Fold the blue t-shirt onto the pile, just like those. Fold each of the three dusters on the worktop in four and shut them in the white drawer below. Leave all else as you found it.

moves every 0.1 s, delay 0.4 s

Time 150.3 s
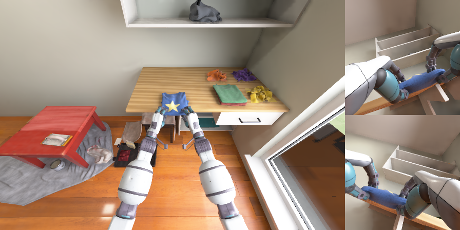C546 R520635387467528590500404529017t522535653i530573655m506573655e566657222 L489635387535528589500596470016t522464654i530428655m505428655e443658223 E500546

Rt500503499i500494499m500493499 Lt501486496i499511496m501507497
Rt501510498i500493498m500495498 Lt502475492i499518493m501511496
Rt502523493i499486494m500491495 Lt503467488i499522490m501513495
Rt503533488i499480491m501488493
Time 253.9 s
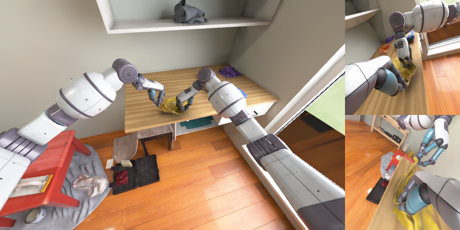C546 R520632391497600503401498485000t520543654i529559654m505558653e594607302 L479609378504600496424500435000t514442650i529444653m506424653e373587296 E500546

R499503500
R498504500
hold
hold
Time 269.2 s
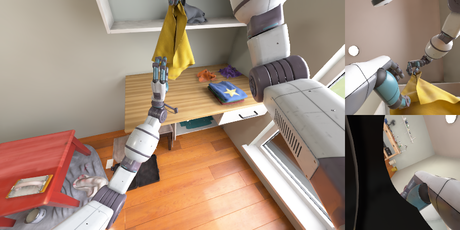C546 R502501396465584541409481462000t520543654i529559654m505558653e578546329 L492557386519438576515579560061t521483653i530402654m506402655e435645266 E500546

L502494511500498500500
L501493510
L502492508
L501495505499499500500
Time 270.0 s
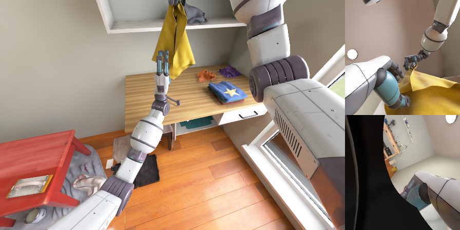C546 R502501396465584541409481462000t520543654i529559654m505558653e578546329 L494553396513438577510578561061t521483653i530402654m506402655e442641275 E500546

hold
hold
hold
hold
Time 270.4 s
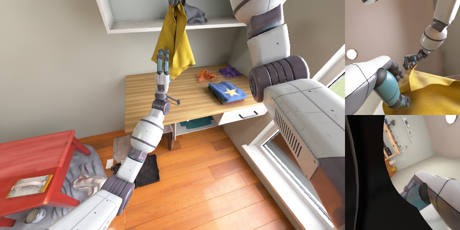C546 R502501396465584541409481462000t520543654i529559654m505558653e578546329 L494553397512439578510579561061t521483653i530402654m506402655e442641275 E500546

hold
hold
hold
hold
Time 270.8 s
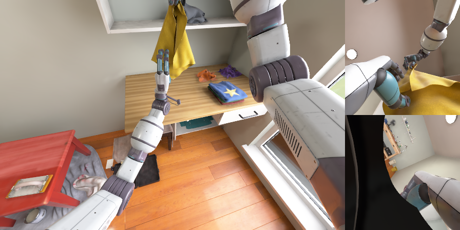C546 R502501396465584541409481462000t520543654i529559654m505558653e578546329 L494553397512439578510579561061t521483653i530402654m506402655e442641275 E500546

Lt500497500i500502500m500502500
Lt500494500i500505500m500505500
Lm500505500
Lt500496500i500505500m500505500
Lt500497500i500504500m500505500
Lt500497500i500504500m500505500
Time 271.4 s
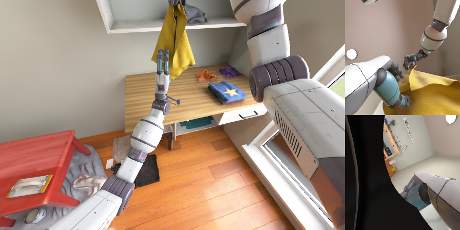C546 R502501396465584541409481462000t520543654i529559654m505558653e578546329 L494553397512439578510579561058t521481653i530403654m506403655e442641275 E500546

Lt500497500i500504500m500505500
Lt500496500i500504500m500505500
Lt500496500i500504500m500505500
Lt500496500i500504500m500505500
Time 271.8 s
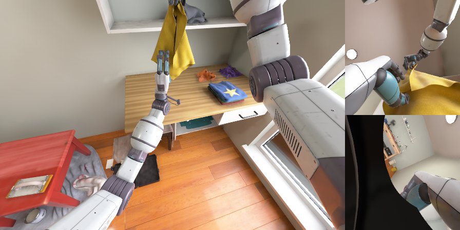C546 R502501396465584541409481462000t520543654i529559654m505558653e578546329 L494553397512439578510579561046t521476653i530409654m506410655e442641275 E500546

Lt500496500i500504500m500505500
Lt500496500i500504500m500505500
Lt500496500i500504500m500505500
Lt500496500i500504500m500505500
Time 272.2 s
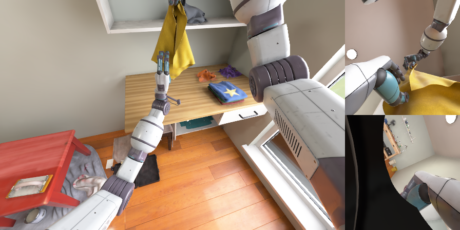C546 R502501396465584541409481462000t520543654i529559654m505558653e578546329 L494553397512439578510579561036t522472653i530414654m506416655e442641275 E500546

Lt500496500i500504500m500505500
Lt500496500i500504500m500505500
Lt500496500i500504500m500505500
Lt500495500i500504500m500505500
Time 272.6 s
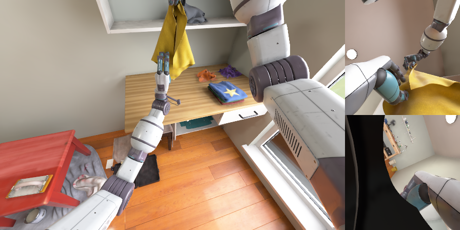C546 R502501396465584541409481462000t520543654i529559654m505558653e578546329 L494553397512439578510579561026t522467653i530419654m506423655e442641275 E500546

Lt499495500i500505500m500505500
Lt499495500i500505500m500505500
Lt500495500i500505500m500506500
Lt500495500i500505500m500506500
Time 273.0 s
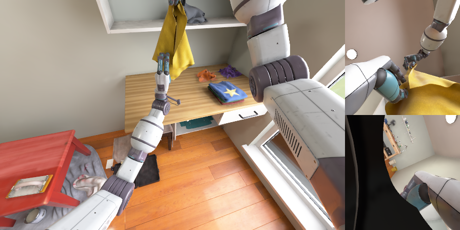C546 R502501396465584541409481462000t520543654i529559654m505558653e578546329 L494553397512439578510579561015t522462653i530424654m506429655e442641275 E500546

Lt500495500i500505500m500505499
Lt500495500i500505500
Lt500495500i500506500
Lt500494500i500506499
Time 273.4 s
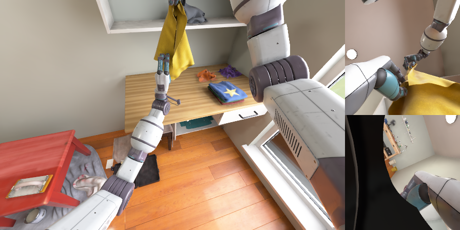C546 R502501396465584541409481462000t520543654i529559654m505558653e578546329 L494553397512439578510579561003t521456653i529430655m506436655e442641275 E500546

Lt500492499
Lt501489496i500508497m500504498
Lt502478492i499516494m500507497
Lt503468486i499523490m501510495
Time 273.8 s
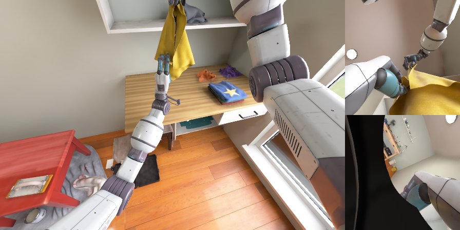C546 R502501396465584541409481462000t520543654i529559654m505558653e578546329 L494553397512439578510579561000t521453654i530434656m506438655e442641275 E500546

Lt504467486i498524490m501510495
L500499499
L501499499
L501499500t503466486
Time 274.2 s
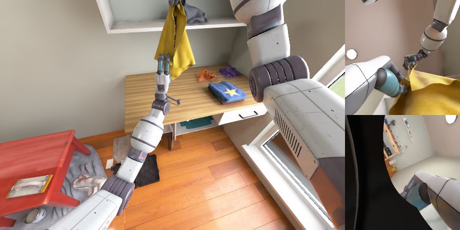C546 R502501396465584541409481462000t520543654i529559654m505558653e578546329 L494553397512439578510579561000t521452654i530435656m505440654e442641275 E500546

L501499500
hold
L501499499
L501498500
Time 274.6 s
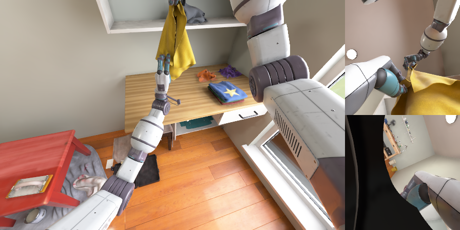C546 R502501396465584541409481462000t520543654i529559654m505558653e578546329 L494553397512439578510579561000t522453654i532436655m505442653e442641275 E500546

hold
L500499500
hold
hold
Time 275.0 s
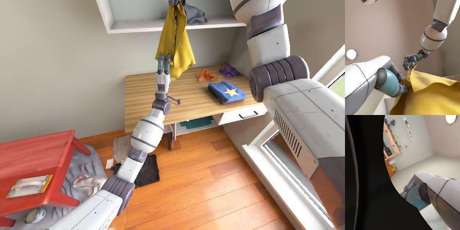C546 R502501396465584541409481462000t520543654i529559654m505558653e578546329 L494552397512439578510579561000t522453654i532436655m505442653e443641275 E500546

hold
hold
hold
hold
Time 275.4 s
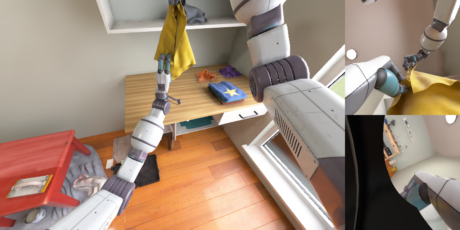C546 R502501396465584541409481462000t520543654i529559654m505558653e578546329 L494552397512439578510579561000t522453654i532436655m505442653e443641275 E500546

hold
hold
hold
hold
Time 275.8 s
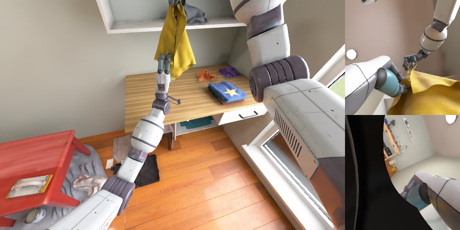C546 R502501396465584541409481462000t520543654i529559654m505558653e578546329 L494552397512439578510579561000t522453654i532436655m505442653e443641275 E500546

hold
hold
hold
hold
hold
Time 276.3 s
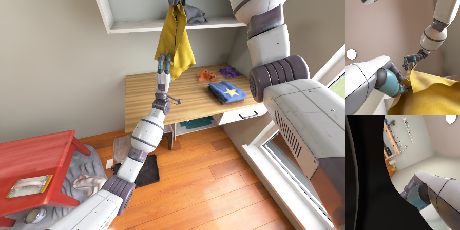C546 R502501396465584541409481462000t520543654i529559654m505558653e578546329 L494552397512439578510579561000t522453654i532436655m505442653e443641275 E500546

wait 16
R502501501 L499499497498504502500
R504502502 L497499495496509504500
R505502503 L495499494494511504500
R505502502499500500500 L495499494494511504500
R506503502499500499500 L496498494494512505500
R506504503499500499500 L495498494494512505500
R505505503e506499499 L494498494493512505500
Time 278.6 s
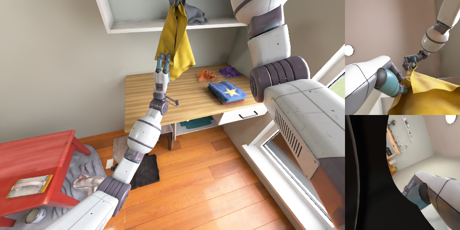C546 R503501397465584541409481462000t520543654i529559654m505558653e578546329 L494552396521442579512582557000t522453654i532436655m505442653e438641274 E500546

R505505503499501500500 L495499494493513505500
R507505503499501499500 L495498494493513506500
R507506503 L495497494493514506500
R506506503499500499500 L494498494493514506500
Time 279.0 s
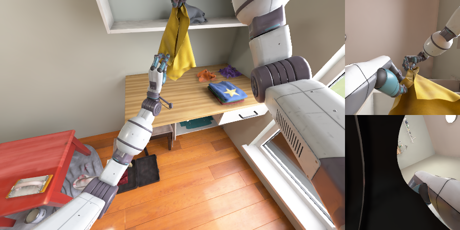C546 R505503398465585540409481462000t520543654i529559654m505558653e579546329 L493551393537452579515587546000t522453654i532436655m505442653e425641272 E500546

R506507504 L494497494493514506500
R506507504499500500500 L496497494492515506500
R506508503498500500500 L496497495492515506500
R506507503 L496497496492515506500
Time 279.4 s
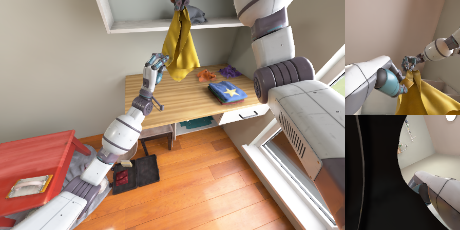C546 R508505399467586539409481463000t520543654i529559654m505558653e582546329 L492551390556464575515593534000t522453654i532437655m505442653e409636273 E500546

R505508503499500499500 L496497496492515507500
R505508504 L496497496492516507500
R505509504499501499500 L496497496492516507500
R506509504 L496497496492516507500
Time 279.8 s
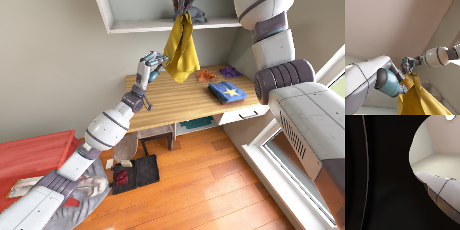C546 R510508400467587537409481464000t520543654i529559654m505558653e583548328 L491551388573477565512597520000t521453654i532437655m505442653e391625275 E500546

R506510504499500499500 L497497497491516507500
R506510504498500499500 L497497498491516507500
R506511504 L498497498491516507500
R506511504 L498498498491516507500
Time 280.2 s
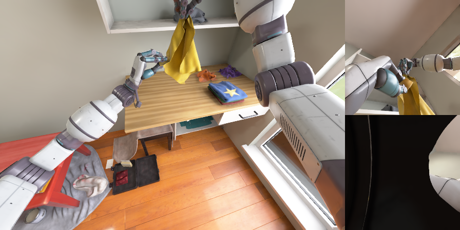C546 R513512402468587537408481465000t520543654i529559654m505558653e584549328 L490551385587492549506600507000t521453654i532437655m505442654e374608280 E500546

R506511505499500499500 L498498498491516507500
R506511505 L498497499491516507500
R505511504499501499500 L499497499491514507500
R505512505499501500500 L500498498491505507500
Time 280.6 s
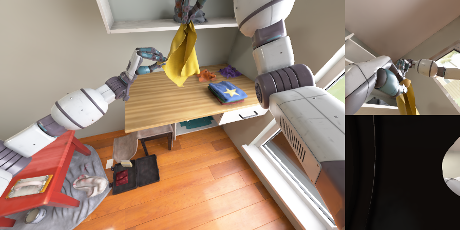C546 R515516403469588535408481465000t520543654i529559654m505558653e585551327 L489551383596505528496600494000t521453654i532437655m505442654e365589285 E500546

R505512505499500500500 L500498496491494506500
R504512504499500499500 L498498494491487506500
R503512504499500499500 L498498493490485506500
R504512505499500499500 L499498494490484506500
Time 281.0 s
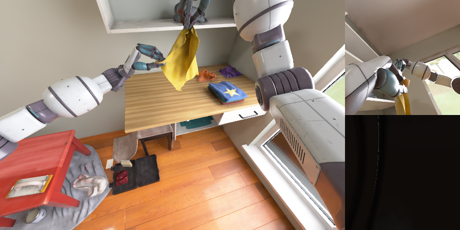C546 R517521405470589534408482466000t520543654i529559654m505558653e586553327 L488550382598517507484597483000t521452654i532437655m505442654e362574291 E500546

R505513505499501499500 L500498495491484506500
R505513505499501499500 L501499496491484506500
R504513505 L501498496491484505500
R503513505499500500500 L501499496491484505500
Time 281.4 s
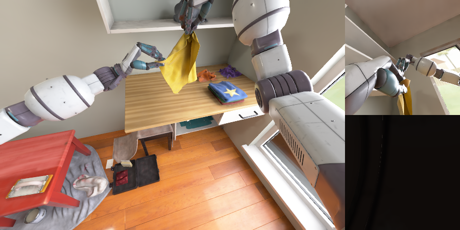C546 R519526407470590532408482466000t520543654i529559654m505558653e586555327 L487550381594527520481592466000t521452654i532437655m505442654e355570285 E500546

R503513505498500500500 L500499496491485505500
R503513505 L501499497491485505500e512528498
R503513505499500499500 L501498498492485506500
R503513505 L502498498492486505500
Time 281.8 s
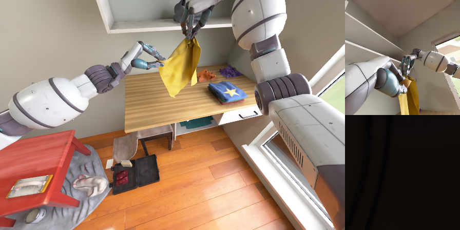C546 R521531409471590532407482467000t520543654i529559654m505558653e587557326 L488550380585538536483585450000t521452654i532437655m505442654e352574278 E500546

R503513504499501499500 L501498498492486505500
R502513504 L502499498492486505500
R502513504 L502498498492486505500
R502513504499500499500 L502498499492487505500
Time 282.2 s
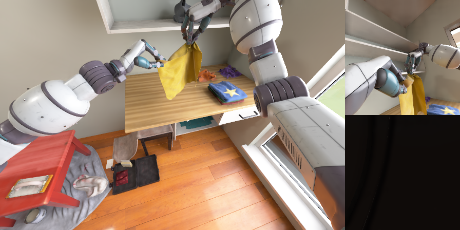C546 R522537411472591529407482467000t520543654i529559654m505558653e587559325 L488550379573549547488577437000t521452654i532437655m505442653e356584277 E500546

R502512503 L503498499492488505500
R501511503 L502498498493488505500
R501512503499500500500 L502498498493488505500
R501511503 L502499499493489505500
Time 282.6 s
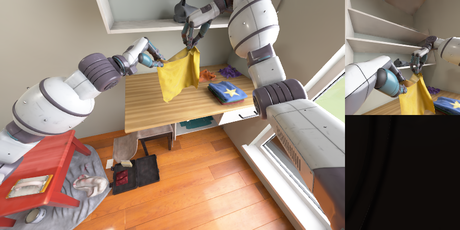C546 R523542413472592529407482468000t520543654i529559654m505559653e587561325 L488550379560559553497569427000t521452654i532437655m505442653e361588282 E500546

R500510502m502492496 L503499500494490504500
R500506501500501499500 L502499499496494503500
hold
R500499500
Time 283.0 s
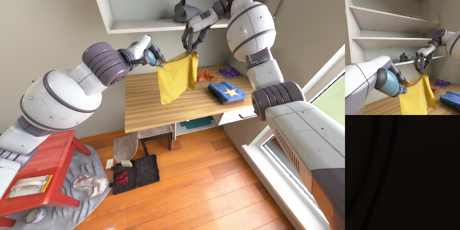C546 R524547414473592527407482468000t520543654i529559654m505559653e587563325 L488550379547568556506561421000t521452654i532437655m505442653e368587291 E500546

hold
L500499500
hold
hold
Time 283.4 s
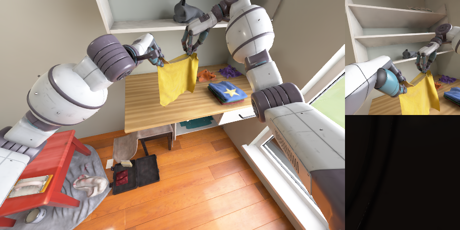C546 R524549414474593527407483469000t520544654i529559654m506560654e587564324 L488550379541572556509558419000t521452654i532437655m505442653e373585296 E500546

hold
R500500500
hold
hold
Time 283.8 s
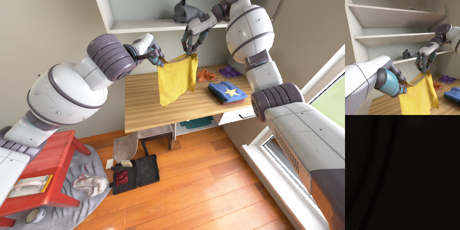C546 R524549414474593527406483469000t520544654i529559654m506560654e587564324 L488550379541572556509558419000t521452654i532437655m505442653e373585296 E500546

hold
hold
hold
hold
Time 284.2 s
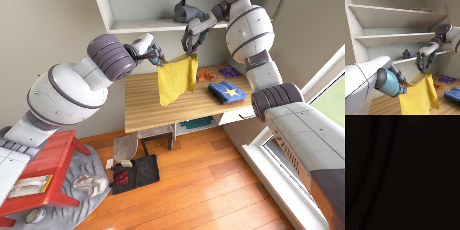C546 R524549414474593527406483469000t520544654i529559654m506560654e587564324 L488550379541572556509558419000t521452654i532437655m505442653e373585296 E500546

hold
hold
hold
hold
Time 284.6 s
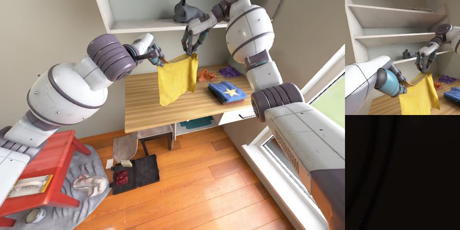C546 R524550414474593527406483469000t520544654i529559654m506560654e587564324 L488550379541572556509558419000t521452654i532437655m505442653e373585296 E500546

hold
hold
hold
hold
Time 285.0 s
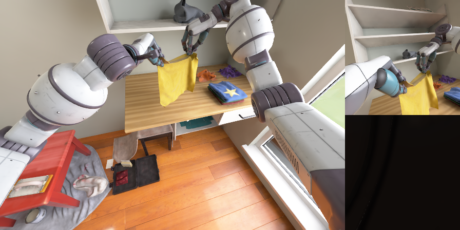C546 R524550414474593527406483469000t520544654i529559654m506560654e587564324 L488550379541572556509558419000t521452654i532437655m505442653e373585296 E500546

hold
hold
hold
hold
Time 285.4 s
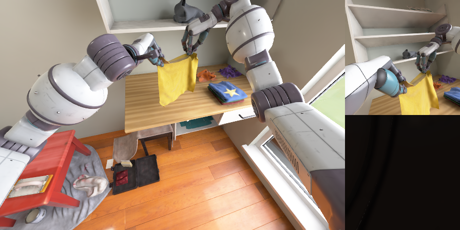C546 R524550414474593527406483469000t520544654i529559654m506560654e587564324 L488550379541572556509558419000t521452654i532437655m505442653e373585296 E500546

hold
hold
hold
hold
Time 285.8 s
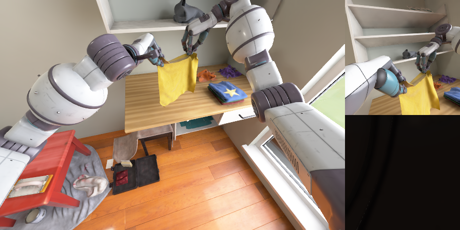C546 R524550414474593527406483469000t520544654i529559654m506560654e587564324 L488550379541572556509558419000t521452654i532437655m505442653e373585296 E500546

hold
hold
hold
hold
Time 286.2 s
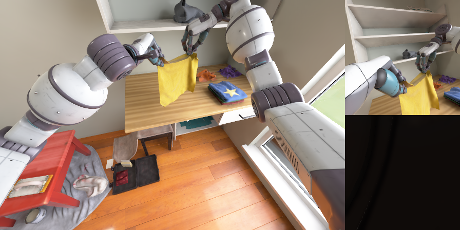C546 R524550414474593527406483469000t520544654i529559654m506560654e587564324 L488550379541572556509558419000t521452654i532437655m505442653e373585296 E500546

hold
R506505500501496499500 L506505500
R512510499502493498500 L512510499
R516513499503491498500 L515514499
R515514499503490497500 L514513499
